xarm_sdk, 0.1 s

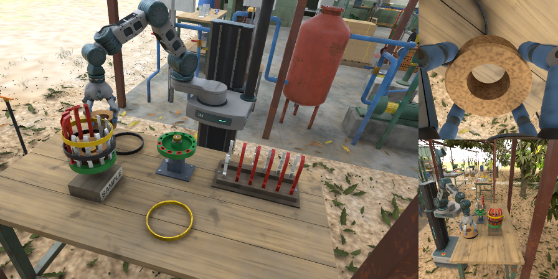R 418 -380 130, 1 -1 -100, -4 -100 1, 106, tips 0 -63 157, 63 0 157, 0 62 158, -62 0 158. Base. Camera 1211 314 714, -80 -21 -56, -32 94 10
arm.set_servo_cartesian([418.4, -380.0, 129.7, 179.7, -0.4, -2.5])
arm.set_gripper_position(562)
arm.move_thumb(0.0, -62.7, 156.9)
arm.move_index(63.2, 0.0, 157.4)
arm.move_middle(0.0, 62.4, 157.5)
arm.move_ring(-62.0, 0.0, 157.6)
base.move(0.0, 0.0, 0.0)

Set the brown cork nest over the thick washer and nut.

arm.set_servo_cartesian([426.5, -320.6, 153.6, 180.0, -0.1, -2.5])
arm.set_gripper_position(485)
arm.move_thumb(0.0, -54.0, 156.5)
arm.move_index(50.6, 0.0, 156.6)
arm.move_middle(0.0, 48.7, 156.5)
arm.move_ring(-48.3, 0.0, 156.6)
